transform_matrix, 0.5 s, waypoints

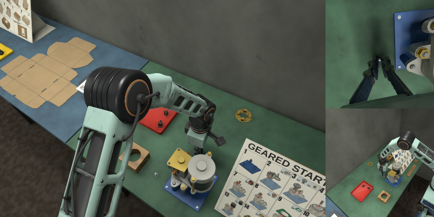R 545 44 872, -1 0 -100, -99 -17 1, 10. Base. Camera 163 -159 1719, 45 42 -79, 58 -81 -10
matrix: 0.172 -0.985 -0.005 0.545 -0.985 -0.172 -0.002 0.044 0.002 0.005 -1.000 0.872; gripper: 0.010
base: 0.000 0.000 0.000

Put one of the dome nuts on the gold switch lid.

matrix: 0.676 -0.737 -0.012 0.541 -0.737 -0.676 0.000 0.045 -0.008 0.008 -1.000 0.919; gripper: 0.007
